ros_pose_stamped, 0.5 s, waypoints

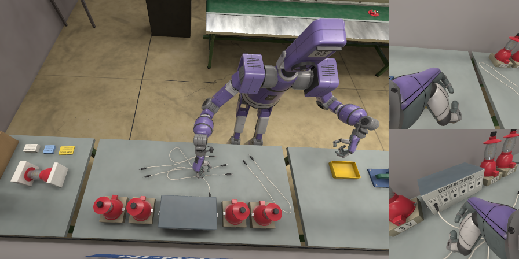R 498 -383 93, 29 58 -76, 71 -67 -23, 11, tips 17 28 106, 18 66 108, 6 43 74, -10 40 66. L 341 369 173, -8 -61 -79, -94 -21 25, 11, tips 17 -28 106, 17 -65 108, 6 -43 75, -10 -40 66. Base. Camera 832 -479 1254, -48 1 -88, -4 100 3
right_pose: {position: {x: 0.4984, y: -0.3832, z: 0.0928}, orientation: {x: -0.876, y: -0.338, z: -0.255, w: 0.230}}
right_gripper: {position: 0.0113}
right_thumb: {thumb_x: 0.0170, thumb_y: 0.0284, thumb_z: 0.1063}
right_index: {index_x: 0.0175, index_y: 0.0660, index_z: 0.1076}
right_middle: {middle_x: 0.0061, middle_y: 0.0434, middle_z: 0.0740}
right_ring: {ring_x: -0.0100, ring_y: 0.0401, ring_z: 0.0661}
left_pose: {position: {x: 0.3411, y: 0.3692, z: 0.1732}, orientation: {x: 0.763, y: -0.561, z: 0.157, w: 0.281}}
left_gripper: {position: 0.0111}
left_thumb: {thumb_x: 0.0174, thumb_y: -0.0282, thumb_z: 0.1063}
left_index: {index_x: 0.0174, index_y: -0.0655, index_z: 0.1078}
left_middle: {middle_x: 0.0062, middle_y: -0.0432, middle_z: 0.0746}
left_ring: {ring_x: -0.0101, ring_y: -0.0403, ring_z: 0.0661}
base: {forward: 0.0000, left: 0.0000, turn_left: 0.000}

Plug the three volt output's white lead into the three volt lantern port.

right_pose: {position: {x: 0.4245, y: -0.3992, z: 0.0777}, orientation: {x: -0.739, y: -0.588, z: -0.222, w: 0.243}}
right_gripper: {position: 0.0114}
right_thumb: {thumb_x: 0.0164, thumb_y: 0.0279, thumb_z: 0.1064}
right_index: {index_x: 0.0171, index_y: 0.0656, index_z: 0.1083}
right_middle: {middle_x: 0.0061, middle_y: 0.0435, middle_z: 0.0742}
right_ring: {ring_x: -0.0100, ring_y: 0.0400, ring_z: 0.0661}
left_pose: {position: {x: 0.3412, y: 0.3694, z: 0.1731}, orientation: {x: 0.763, y: -0.561, z: 0.157, w: 0.281}}
left_gripper: {position: 0.0113}
left_thumb: {thumb_x: 0.0173, thumb_y: -0.0278, thumb_z: 0.1064}
left_index: {index_x: 0.0176, index_y: -0.0654, index_z: 0.1072}
left_middle: {middle_x: 0.0061, middle_y: -0.0432, middle_z: 0.0746}
left_ring: {ring_x: -0.0101, ring_y: -0.0404, ring_z: 0.0664}
